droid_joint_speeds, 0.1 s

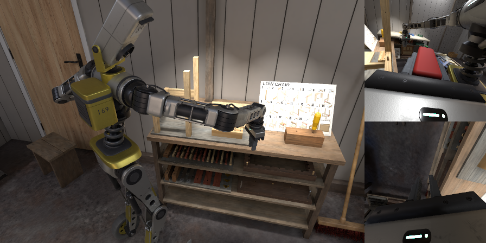R joints 71 53 -89 64 -94 72 -140, 508 -411 865, 0 0 -100, 48 88 0, 20. L joints -51 43 23 137 -43 63 -93, 208 149 1058, 16 -99 3, -99 -16 0, 42. Torso joints 470. Base. Camera -347 -927 1620, 53 66 -53, 76 -65 -4

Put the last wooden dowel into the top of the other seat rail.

[0.00, 0.02, 0.00, 0.04, -0.01, 0.00, 0.02, 0.82, -0.03, -0.01, 0.02, 0.02, -0.01, 0.00, -0.01, 0.71, 0.000, 0.004, 0.000, 0.41]
